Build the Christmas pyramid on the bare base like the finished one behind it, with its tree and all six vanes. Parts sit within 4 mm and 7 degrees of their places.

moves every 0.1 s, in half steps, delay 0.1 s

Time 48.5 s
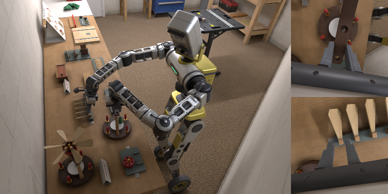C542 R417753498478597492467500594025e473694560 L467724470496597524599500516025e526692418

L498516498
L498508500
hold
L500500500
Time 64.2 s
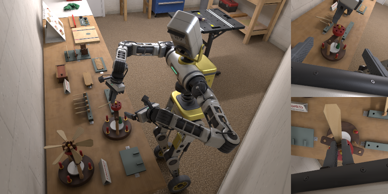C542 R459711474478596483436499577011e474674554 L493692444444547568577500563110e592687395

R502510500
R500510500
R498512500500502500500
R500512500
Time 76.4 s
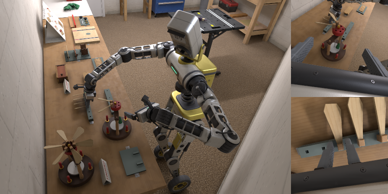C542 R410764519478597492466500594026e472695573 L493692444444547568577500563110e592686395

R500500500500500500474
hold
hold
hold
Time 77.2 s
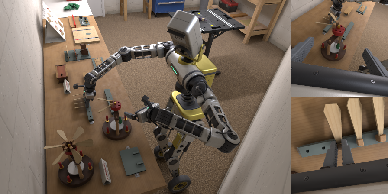C542 R410762519478597492466501594011e472695574 L493692444444547568577500563110e592686395

R510422492502486498500
R521404483503470495500
R531392475503456493500
R539386471503450493500
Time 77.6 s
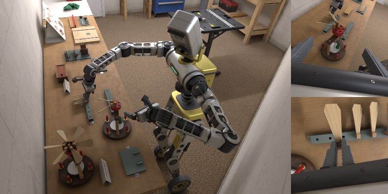C542 R413745516481598490452500588011e471687576 L493692444444547568577500563110e592686395

R539384471503448493500
R538384469501446494500
R540386467499446494500
R543398464499450494500
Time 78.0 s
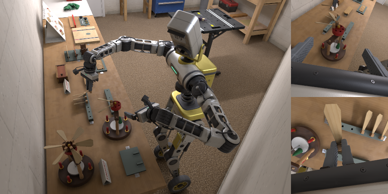C542 R421720510490598485422502563011e471676575 L493692444444547568577500563110e592686395

R550416459497452497500
R560440446495454497500
R566462437495458497500
R572482427496462499500
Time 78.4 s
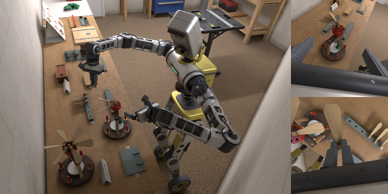C542 R435702498500598481404505528011e472668568 L493692444444547568577500563110e592686395

R579496422496464499500
R581502419496464499500
R581502421493464497500
R576504424491468498500
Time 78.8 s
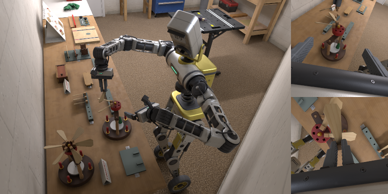C542 R450702484505598479400506504011e473668561 L493692444444547568577500563110e592686395

R568510434494472499500
R550524455496480501500
R529536473496488501500
R512534489
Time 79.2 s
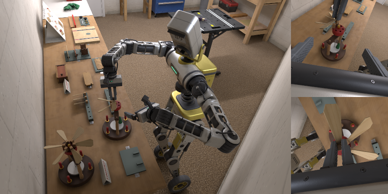C542 R464707471510597476401506485011e474671553 L493692444444547568577500563110e592686395

R504524499
R500514502
hold
hold
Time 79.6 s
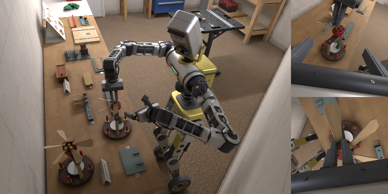C542 R465710471510596476401506485011e474673554 L493692444444547568577500563110e592686395

hold
R500504500502498500500
R500510500504496501500
R502512500
R502510500
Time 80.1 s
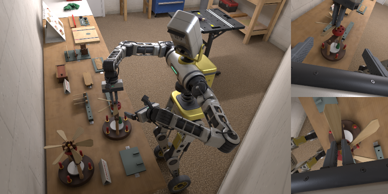C542 R465711471510597477402506483011e474673553 L493692444444547568577500563110e592686395

R500510500
R500510500e500496500
R500512500
R500512500
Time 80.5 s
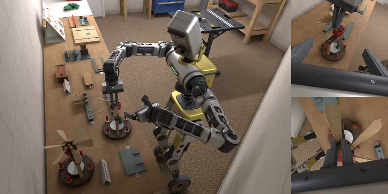C542 R465714471510597478402506483011e474673553 L493692444444547568577500563110e592687395

R500512502
R500508502
R500504500
hold
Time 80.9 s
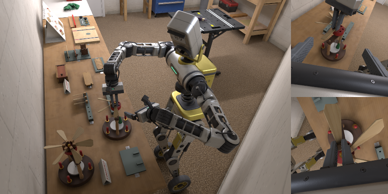C542 R465716471510597478402506483011e474674553 L493692444444547568577500563110e592687395

hold
hold
R500500500500500500510
R500500500500500500505
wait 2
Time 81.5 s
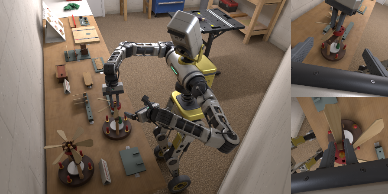C542 R465716471510597478402506483019e474674553 L493692444444547568577500563110e592687395

R500492500
R500478500
R495462503
R488452509502504500500
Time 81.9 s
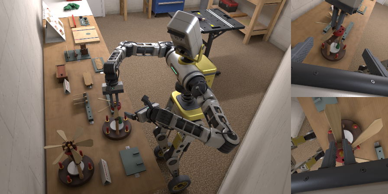C542 R465713471510597477402506483016e474672553 L493692444444547568577500563110e592687395

R471456529504514501500
R450470554504524501500
R432486576504532501510
R423496588506538501500
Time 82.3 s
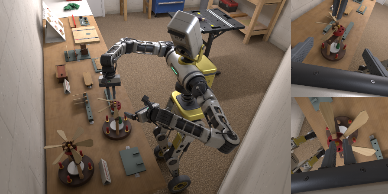C542 R458705477507597479400506493016e474668556 L493692444444547568577500563110e592687395

R421502590506540501500
R419506591506542501500
R423516588505542503500
R427530581505544503500
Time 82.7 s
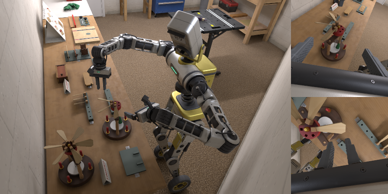C542 R441705496501598482403505522026e472668569 L493692444444547568577500563110e592687395

R433550570505546503500
R439572560503548503500
R444586553501548504500
R447596550501550504500
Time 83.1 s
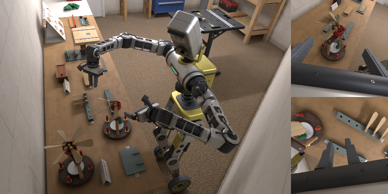C542 R426715511493599485416502554026e471672578 L493692444444547568577500563110e592687395

R447598548499550506500
R448600546499550506500
R450598545497548507500
R453594541497544507500
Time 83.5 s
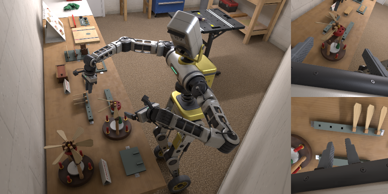C542 R415736522485598489441500581026e471682582 L493692444444547568577500563110e592687395

R462584535497536507500
R476572521497524505500
R486560511498512502500
R495550503
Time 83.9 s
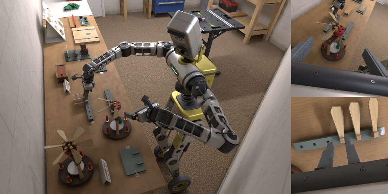C542 R407755529478597492465500594026e471691582 L493692444444547568577500563110e592687395

R500540500
R500526500
R500514500
hold
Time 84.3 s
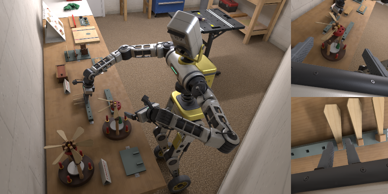C542 R406764529478597492466500594026e472695580 L493692444444547568577500563110e592687395

hold
hold
R500500500500502500474
hold
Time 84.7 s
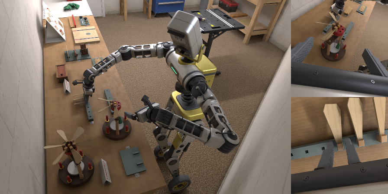C542 R406764529478597492466500594023e472695579 L493692444444547568577500563110e592687395

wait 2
R500492500
R500480500
R502456500500504500500
R509436494500510498500
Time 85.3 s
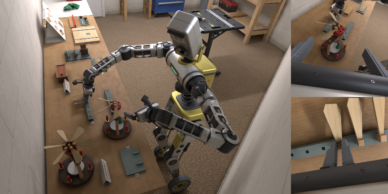C542 R406763529478597492467500594011e472694580 L493692444444547568577500563110e592687395

R519422486501522494500
R531408475502540491500
R540398465502552491500
R545396462502558491500
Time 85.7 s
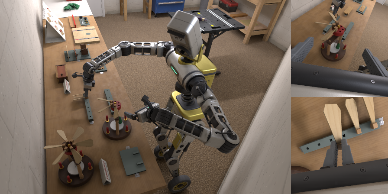C542 R410746527480598496484500599011e471686580 L493692444444547568577500563110e592687395

R547396461502560491500
R547396463505562493500
R547398461505562495500e505438446
R549402459507560496500
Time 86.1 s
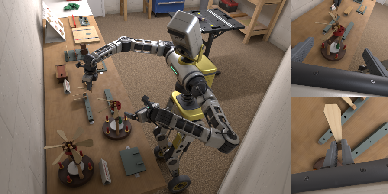C542 R421721518486599507533498594011e471671570 L493692444444547568577500563110e592687395

R554414456507560496500
R559434453508558498500
R566454445508556500500e522460442
R575474439509554502500e526458441
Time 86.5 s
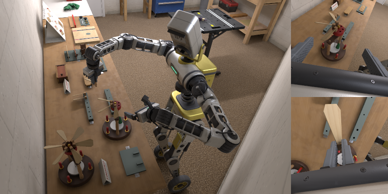C542 R433704508493598517569493572011e475662557 L493692444444547568577500563110e592686395

R580488434509554504500e530464438
R581498431511554504500e534474431
R578502434511552504500e538478430
R573506441509546506500e534488438
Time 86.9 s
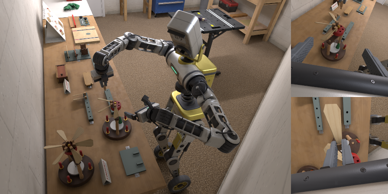C542 R451702494499597526592491538011e483655543 L493692444444547568577500563110e592686395

R558518455508536507500
R537532474505522503500
R518536488502512500500
R507530496
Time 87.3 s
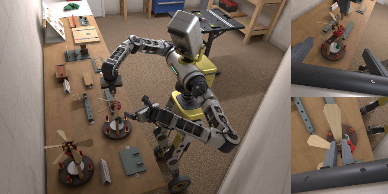C542 R462706486502595531598493516011e486657537 L493692444444547568577500563110e592686395

R502518500
R500508500
hold
hold
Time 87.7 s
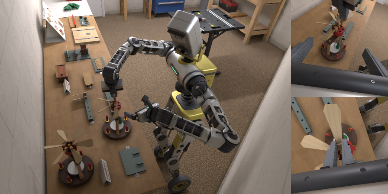C542 R462710486502595531599493515011e485658537 L493692444444547568577500563110e592686395

hold
R500504500498500502500
R500510500
R500510500498498500500
R500510500
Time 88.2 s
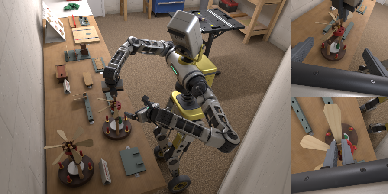C542 R462711486501595530599494515011e485658537 L493692444444547568577500563110e592686395

R500510500500500500500
R500510500
R500512500
R500512502
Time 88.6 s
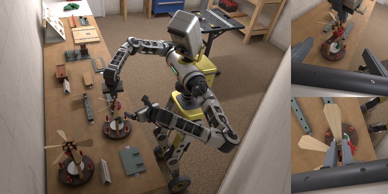C542 R462713486501595530599494515011e484659538 L493692444444547568577500563110e592686395

R500510502
R500508500
hold
hold
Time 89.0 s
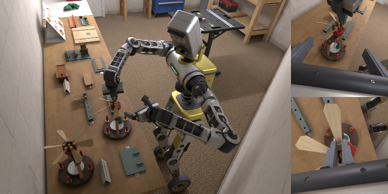C542 R462715486501595530599494515011e483660538 L493692444444547568577500563110e592686395

hold
R502500500500500500510
R502500500500500500505
R500500500
